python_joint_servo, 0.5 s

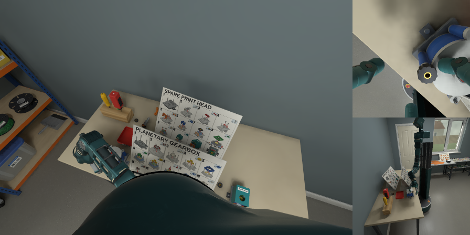R joints -34 21 81 27 -72 137, 445 300 95, 0 0 -100, -26 -97 0, 79, tips 0 -48 152, 41 24 152, -42 24 152. Torso joints 828. Base. Camera 100 -16 861, 55 -13 -82, -23 -97 0
arm.servo_j([-0.588, 0.362, 1.419, 0.465, -1.255, 2.395])
arm.gripper.move(0.079)
arm.move_thumb(0.000, -0.048, 0.152)
arm.move_index(0.041, 0.024, 0.152)
arm.move_middle(-0.042, 0.024, 0.152)
torso.move(0.828)
base.move(0.000, 0.000, 0.000)

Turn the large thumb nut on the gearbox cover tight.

arm.servo_j([-0.618, 0.374, 1.396, 0.452, -1.229, 2.416])
arm.move_thumb(0.000, -0.047, 0.152)
